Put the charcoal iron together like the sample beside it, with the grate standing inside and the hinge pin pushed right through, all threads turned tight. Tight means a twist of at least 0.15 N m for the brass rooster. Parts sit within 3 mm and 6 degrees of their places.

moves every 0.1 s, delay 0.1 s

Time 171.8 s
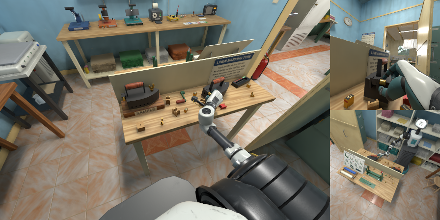C548 R574631402511555583568435534012t515528624i516565626m507545564r490541557l478541551e582617279 E471547

R498494493m500497505r500500504l501499503
R498489486m500499506r500500503l500499503
R497485479r500500502l500499504
R496482475m499501503r500500502
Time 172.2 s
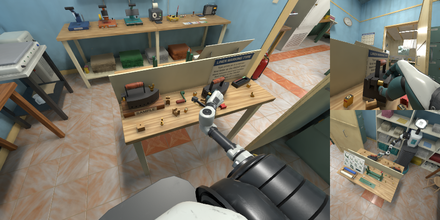C548 R574629398511555583568435534012t515528624i515566626m507543571r490540562l478539555e584616278 E471547

R496483476m499500502r500500502l501500503
R497486481r500500502
R498492490m500500501r500500502
Rl500500501
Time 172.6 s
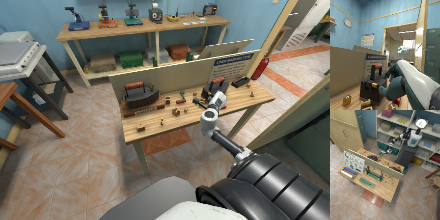C548 R573623389511555583568435534012t515528624i515566626m506543574r490540565l479539559e592611273 E471547

hold
R499499500
hold
R499498499t500498500i500502500m500500501
Rt500490502i500512502m499501512
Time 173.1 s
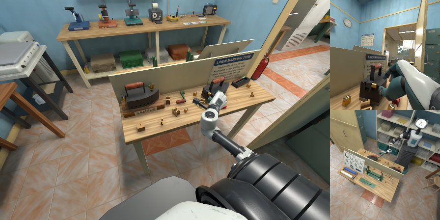C548 R573623389511555583568435534012t515528624i515566626m506543574r490540566l478539560e592611273 E471547

Rt499477502i502524502m499510532
Rt500470500i506532499m498539546
Rt500471498i507526497m501559537
Rt501481497m501551517
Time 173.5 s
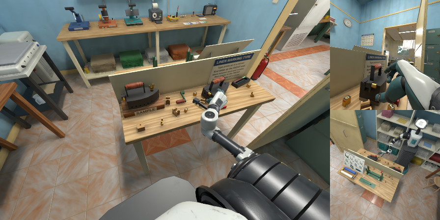C548 R573623389511555583568435534076t515498625i520600626m505578623r490540566l478539560e592611273 E471547

Rt500490498i503506498m502525502
Rm501509499
hold
Rt500502501i501498501m500497500
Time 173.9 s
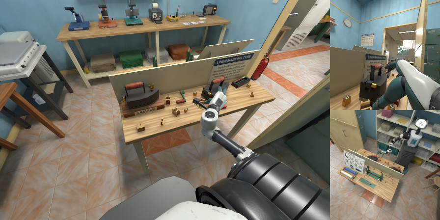C548 R573623389511555583568435534096t515488623i523605624m506605625r490540566l478539560e592611273 E471547

R494497499499499499500t500512501i500484501m500487500
R488495498497496498500
R481493497495492496500t500513501m500487501
R476491497492490494500i500490499m500488500
